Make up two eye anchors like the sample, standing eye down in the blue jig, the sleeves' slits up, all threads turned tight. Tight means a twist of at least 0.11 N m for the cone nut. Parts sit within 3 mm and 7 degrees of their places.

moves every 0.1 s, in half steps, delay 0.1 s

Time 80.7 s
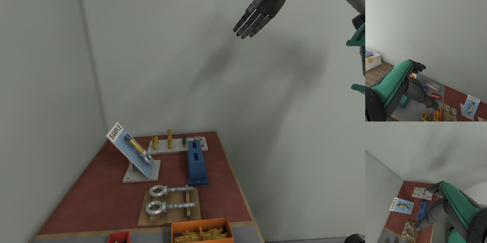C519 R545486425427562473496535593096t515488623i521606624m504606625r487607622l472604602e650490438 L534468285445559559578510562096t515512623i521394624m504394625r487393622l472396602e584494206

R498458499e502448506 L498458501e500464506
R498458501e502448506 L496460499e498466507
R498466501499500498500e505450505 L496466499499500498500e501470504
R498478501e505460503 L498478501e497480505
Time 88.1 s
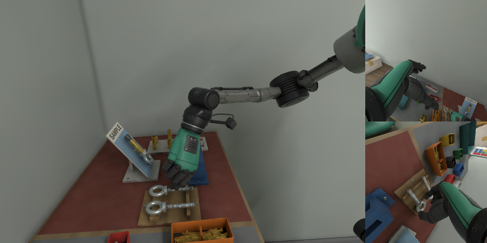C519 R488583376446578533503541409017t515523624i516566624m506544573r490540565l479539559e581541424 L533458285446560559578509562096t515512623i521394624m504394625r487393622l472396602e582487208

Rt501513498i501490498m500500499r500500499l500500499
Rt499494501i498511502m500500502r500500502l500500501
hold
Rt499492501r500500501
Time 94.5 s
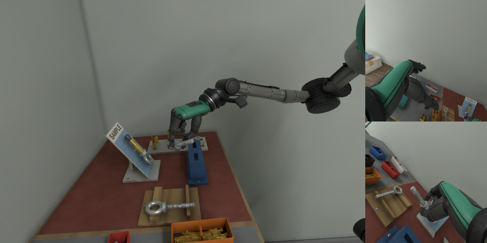C519 R493565393460590482415456470009t516530624i517563625m507545563r490542556l478541551e614553426 L533458285446560559578509562096t515512623i521394624m504394625r487393622l472396602e582487208

R524500554448554499500
R525502556448554499500
R524506554446554498500
R524506552446556498500
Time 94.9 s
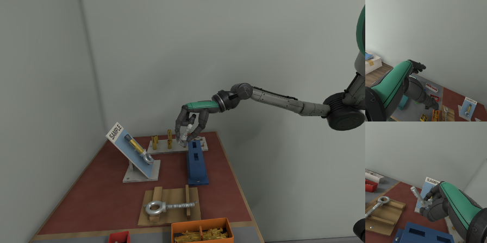C519 R497565404450580467413455521009t516530624i516563625m507545563r490542556l478541551e624563410 L533458285446560559578509562096t515512623i521394624m504394625r487393622l472396602e582487208

R524506552448556499500
R523504550448556499500e511526423
R523504548446554498500e512512451
R523504548448552499500e513506470
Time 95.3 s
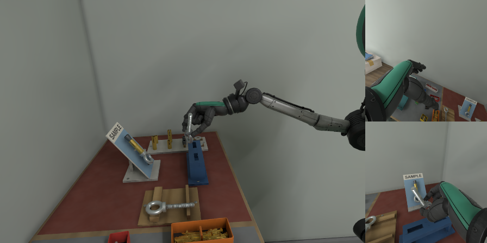C519 R502565414436567461431473567009t515530624i516563625m507545563r490542556l478541551e628568395 L533458285446560559578509562096t515512623i521394624m504394625r487393622l472396602e582487208

R520506544454546500500e509502481
R514512540465538499500e506500492
R508512529477524500500e505498503
R505510517489512499500e505498511
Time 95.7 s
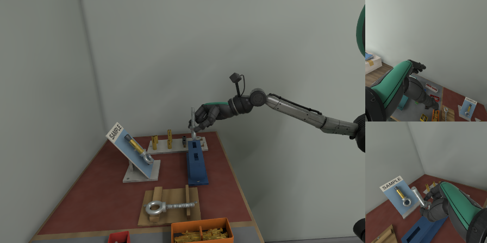C519 R505567423425556464455496589009t515530624i516563625m507545563r490542556l478541551e630568393 L533457285446560559578509562096t515512623i521394624m504394625r487393622l472396602e583487208

R502506508496504499500e504498509
Rt503516495r500501500
hold
hold
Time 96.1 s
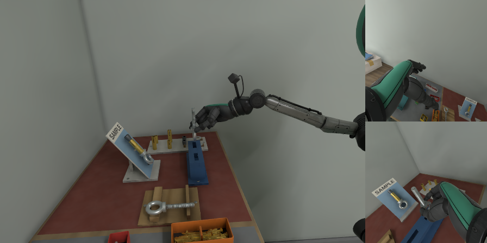C519 R505568425424555464457500590009t516530624i516563625m507545563r490542556l478541551e630568394 L533457286446560559578509562096t515512623i521394624m504394625r487393622l472396602e582487208

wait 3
R500498500
hold
hold
R498500499e502498506
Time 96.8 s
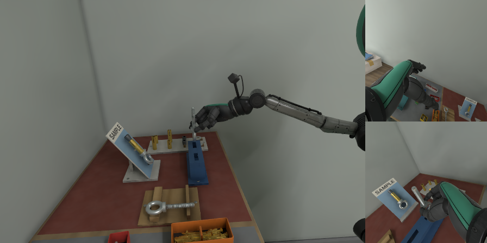C519 R505568425424555464457500590009t516530624i516563625m507545563r490543556l478541551e630568394 L533458285446560559578509562096t515512623i521394624m504394625r487393622l472396602e582487208

R498502499502500499500e503496512
R497506497e505496513
R499512496502502499500e507496513
R499520498502502499500e509496512
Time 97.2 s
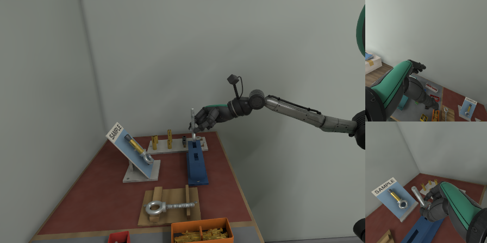C519 R504569425424555465458499591009t516530624i516563625m507545563r490543556l478541551e631567396 L533458285446560559578509562096t515512623i521394624m504394625r487393622l472396602e582487208

R500526500e511494510
R500534500e510496506
R500536500e510494508
R502532499
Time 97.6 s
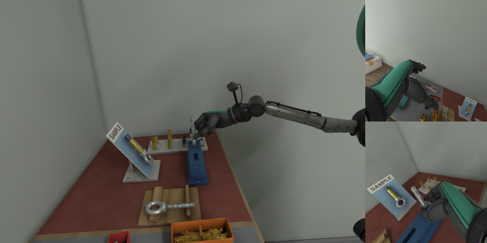C519 R504576425424556466458498591009t516530624i516563625m507545563r490543556l478541551e633566398 L533458285446560559578509562096t515512623i521394624m504394625r487393622l472396602e582487208

R502524499
R502516499
R500510500
hold
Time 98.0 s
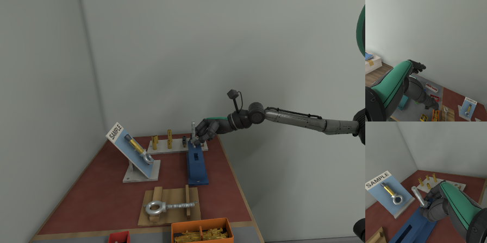C519 R505580425424556466458498591009t516530624i516563625m507545563r490543556l478541551e634566398 L533458285446560559578509562096t515512623i521394624m504394625r487393622l472396602e582487208

hold
hold
Rt502508498i501491497
Rt501500500i500499500
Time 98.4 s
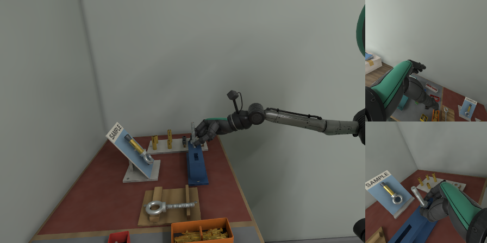C519 R504580425424556466458498591009t516530624i516563625m507545563r490543556l478541551e634566398 L533458285446560559578509562096t515512623i521394624m504394625r487393622l472396602e582487208

Rt500499500i500501500
Rt500499500i500502500
Rt500499500i500502500
Rt500497500i500504500m500499502r500499502l500499501
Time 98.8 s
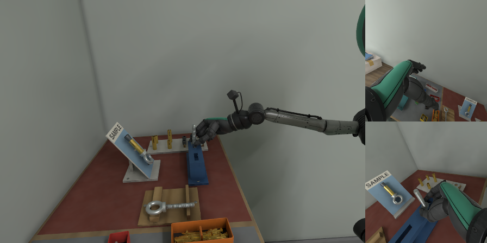C519 R504580424424556466458498591012t516528624i516565625m507545563r490543556l478541551e634566398 L533458285446560559578509562096t515512623i521394624m504394625r487393622l472396602e582487208

Rt499497500i499504500m500499506r500499504l500499503
Rr500499503
Rm500500506r500499506l501499505
Rm500500506
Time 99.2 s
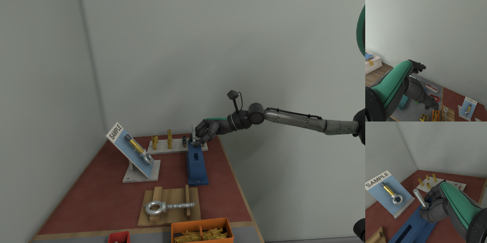C519 R504580425424556466458498591016t515525624i515569625m507544569r490541561l478540555e634566398 L533458285446560559578509562096t515512623i521394624m504394625r487393622l472396602e582487208

Rm500500502r500499505l500500503
R500500500m499500502r500500502l500500502
Rm499500502r500500502l500500502
R504496501t500497500i500502500
R511488503
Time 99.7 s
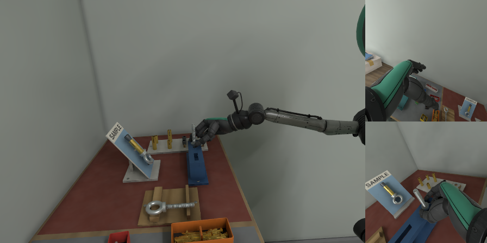C519 R504580425424556466458498591017t515525624i515569625m506543573r490540566l478539559e634566398 L533458285446560559578509562096t515512623i521394624m504394625r487393622l472396602e582487208

R521474511
R535460516
R539452515504496499500
R536450505510490499500
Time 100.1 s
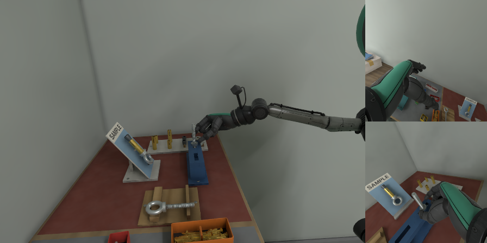C519 R510574427424556466458498591020t515522624i516571625m506544574r490540566l478539559e639564401 L533458285446560559578509562096t515512623i521394624m504394625r487393622l472396602e582487208

R518456483520478499500
R497464455533466500500
R478472433543454499500e502458578
R470476423549448499500e486452588
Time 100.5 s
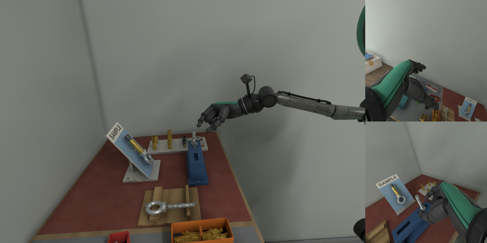C519 R512566421431562464443483580020t515522624i516571625m506544574r490540566l478539559e643557412 L534458285446560559578509562096t515512623i521394624m504394625r487393622l472396602e583487208

R466478418551446499500e468446593
R466478416551446499500
R465478414552444501500
R465478414552444501500
